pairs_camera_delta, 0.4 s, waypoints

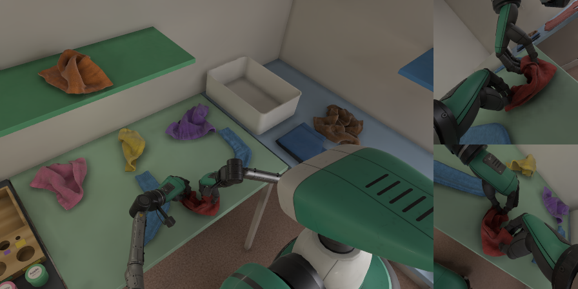R -23 195 1162, 4 77 63, -72 -42 56, 16, tips 16 32 124, 21 62 125, 4 65 125, -13 59 122, -28 60 109. L -115 181 1188, 25 33 91, -59 80 -13, 3, tips 15 -38 125, 21 -56 126, 4 -56 126, -13 -57 122, -28 -59 109. Base. Camera 1015, 9 -68 -72

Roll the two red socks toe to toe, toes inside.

R: position x=+2 y=+0 z=-2 rotation rx=+4.4 ry=-3.3 rz=+3.7 grip=-1 thumb thumb_x=+0 thumb_y=+1 thumb_z=+0 index index_x=+0 index_y=+0 index_z=+0 middle middle_x=+0 middle_y=-1 middle_z=+1 ring ring_x=+0 ring_y=+0 ring_z=+0 little little_x=+0 little_y=+1 little_z=+0 | L: position x=+0 y=+2 z=+2 rotation rx=-0.1 ry=-0.7 rz=-0.5 grip=+7 thumb thumb_x=-3 thumb_y=+7 thumb_z=+1 index index_x=+0 index_y=+2 index_z=-1 middle middle_x=+0 middle_y=+0 middle_z=+0 ring ring_x=+0 ring_y=+0 ring_z=+0 little little_x=+0 little_y=+0 little_z=+0 | base forward=+0 left=+0 turn_left=+0.0
